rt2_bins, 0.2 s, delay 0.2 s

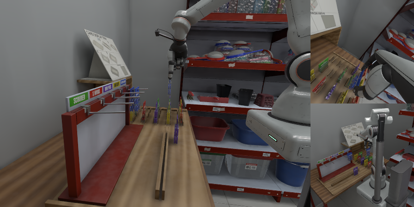R 532 -356 285, 7 -1 -100, 1 -100 1, 42, tips 21 23 177, 21 109 178, 9 64 89, -14 60 80, -31 60 73. Base. Camera 518 644 356, 9 -97 -24, -99 -10 4

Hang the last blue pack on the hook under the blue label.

0 138 168 121 128 128 128 204 128 128 128 128 128 128 128 128 128 128 128 128 128 128 128 128 128 128
